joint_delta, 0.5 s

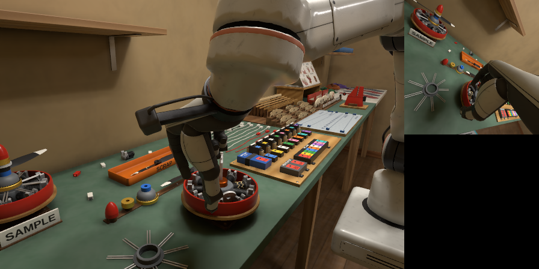R joints -74 28 75 -82 116 59, 373 496 111, 6 -22 -97, 91 -39 14, 49, tips 21 16 177, 22 111 175, 9 62 106, -14 57 94, -30 55 85. Torso joints 327. Base. Camera 111 821 334, 59 -76 -29, -79 -62 1

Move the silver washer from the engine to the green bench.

R504532454248874283475t502516477i503478481m500500500r500500500l500500499 B500500500
